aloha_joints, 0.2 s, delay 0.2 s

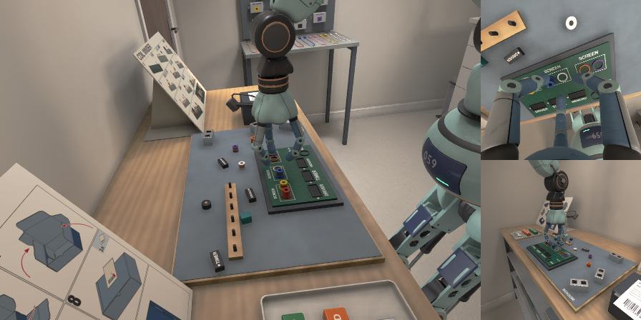R joints -2 28 104 0 41 144, 479 22 73, 0 0 -100, -78 -62 0, 42, tips 0 -29 147, 25 15 147, -25 15 147. Torso joints 289. Base. Camera 567 591 417, -1 -85 -52, -99 7 -9
[-0.043, 0.492, 1.815, -0.004, 0.714, 2.513, 0.30, 0.000, -0.029, 0.147, 0.025, 0.015, 0.147, -0.025, 0.015, 0.147, 0.289, 0.000, 0.000, 0.000]

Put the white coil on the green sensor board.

[0.032, 0.636, 1.543, -0.001, 0.837, 2.557, 0.32, 0.000, -0.030, 0.147, 0.027, 0.016, 0.147, -0.027, 0.016, 0.147, 0.289, 0.000, 0.000, 0.000]
